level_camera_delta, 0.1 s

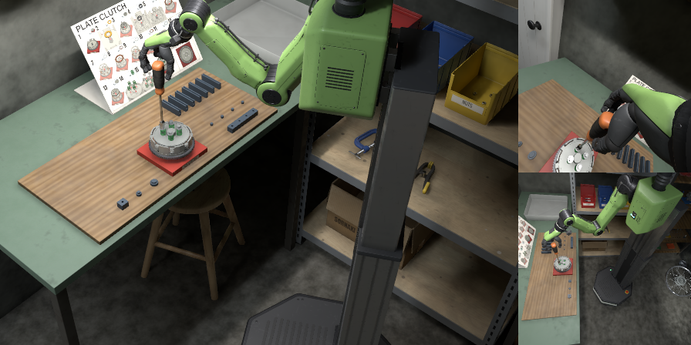R -234 1154 1607, -5 99 -9, -86 0 51, 53, tips 15 12 124, 24 80 125, 6 81 125, -10 40 66. Base. Camera 2317, 3 69 73, 100 -4 0

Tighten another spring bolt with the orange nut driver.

R501500499509484496501t500500500i500500500m500500500r500500500 B500500500
